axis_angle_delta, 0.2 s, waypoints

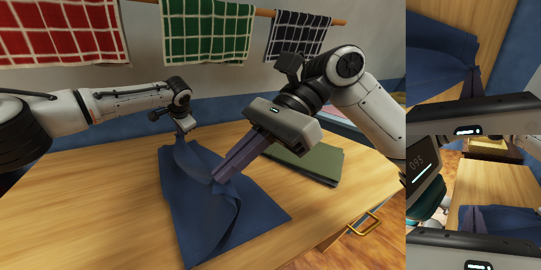R 347 -74 993, -11 70 -71, 99 16 0, 4. L 687 12 903, 57 4 -82, 68 55 50, 2. Base. Head -8 30. Camera 160 -12 1195, 86 -12 -50, -14 -99 0

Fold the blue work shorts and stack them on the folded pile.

right position: 0.2 -1.4 -1.1; rotation: -0.86 0.29 0.41 0.1; gripper: 0.2
left position: 0.2 -0.6 -0.3; rotation: -0.01 -0.99 0.13 0.1; gripper: 0.1
base: 0.0 0.0 0.0
